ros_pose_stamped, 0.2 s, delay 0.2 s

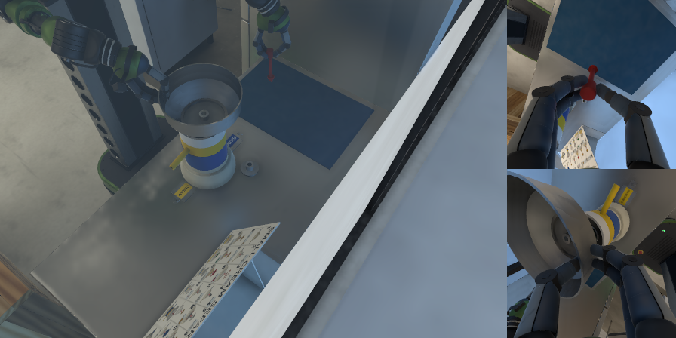R 421 -163 1115, 43 25 -87, -74 -45 -49, 0, tips 0 -10 144, 12 6 146, -12 6 146. L 527 181 1068, 0 0 -100, 91 41 0, 10, tips 0 13 144, 12 -14 146, -12 -14 146. Base. Camera 1004 -580 1844, -31 44 -85, 81 58 1
right_pose: {position: {x: 0.4212, y: -0.1625, z: 1.1150}, orientation: {x: -0.842, y: 0.476, z: -0.128, w: 0.221}}
right_gripper: {position: 0.0000}
right_thumb: {thumb_x: 0.0000, thumb_y: -0.0097, thumb_z: 0.1443}
right_index: {index_x: 0.0115, index_y: 0.0057, index_z: 0.1455}
right_middle: {middle_x: -0.0115, middle_y: 0.0060, middle_z: 0.1457}
left_pose: {position: {x: 0.5274, y: 0.1813, z: 1.0683}, orientation: {x: -0.541, y: -0.841, z: -0.001, w: 0.002}}
left_gripper: {position: 0.0100}
left_thumb: {thumb_x: 0.0000, thumb_y: 0.0130, thumb_z: 0.1437}
left_index: {index_x: 0.0115, index_y: -0.0136, index_z: 0.1459}
left_middle: {middle_x: -0.0115, middle_y: -0.0145, middle_z: 0.1459}
base: {forward: 0.0000, left: 0.0000, turn_left: 0.000}

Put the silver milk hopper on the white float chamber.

right_pose: {position: {x: 0.4042, y: -0.1608, z: 1.1045}, orientation: {x: -0.841, y: 0.475, z: -0.128, w: 0.227}}
right_thumb: {thumb_x: 0.0000, thumb_y: 0.0197, thumb_z: 0.1243}
right_index: {index_x: 0.0115, index_y: -0.0177, index_z: 0.1322}
right_middle: {middle_x: -0.0115, middle_y: -0.0185, middle_z: 0.1314}
left_pose: {position: {x: 0.5282, y: 0.1813, z: 1.0680}, orientation: {x: -0.541, y: -0.841, z: -0.001, w: 0.002}}
left_gripper: {position: 0.0000}
left_thumb: {thumb_x: 0.0000, thumb_y: -0.0141, thumb_z: 0.1286}
left_index: {index_x: 0.0115, index_y: 0.0132, index_z: 0.1320}
left_middle: {middle_x: -0.0115, middle_y: 0.0124, middle_z: 0.1319}
base: {forward: 0.0000, left: -0.0001, turn_left: 0.000}
